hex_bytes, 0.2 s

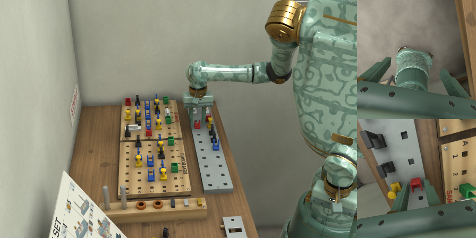R 74 925 1505, 1 100 0, -100 1 -8, 34. L 401 875 891, 0 100 0, -85 0 52, 110. Base. Camera 1774, 0 52 85, 100 0 0

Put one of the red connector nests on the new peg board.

80A805887800800800B11800800800800800800000800800800
